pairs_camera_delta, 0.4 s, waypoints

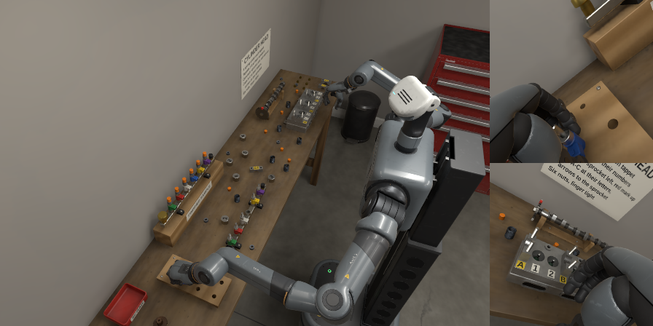R 415 -280 1744, -1 72 70, -71 -49 50, 36, tips 17 21 123, 26 73 125, 6 73 124, -13 40 66. L -207 395 1241, -11 67 73, 91 36 -19, 25, tips 17 -25 123, 25 -67 125, 6 -67 124, -13 -40 60. Base. Camera 1194, 0 -71 -71

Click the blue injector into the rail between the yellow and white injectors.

R: position x=+0 y=+0 z=+0 thumb thumb_x=+0 thumb_y=-1 thumb_z=+0 index index_x=+0 index_y=-1 index_z=+0 middle middle_x=+0 middle_y=+2 middle_z=+0 ring ring_x=+0 ring_y=+0 ring_z=+0 | L: position x=+4 y=-27 z=-19 rotation rx=+0.0 ry=+0.0 rz=+0.0 grip=-15 thumb thumb_x=+2 thumb_y=-21 thumb_z=-5 index index_x=-1 index_y=+11 index_z=-3 middle middle_x=+0 middle_y=+10 middle_z=-4 ring ring_x=+0 ring_y=-1 ring_z=-3 | base forward=+0 left=+0 turn_left=-0.1
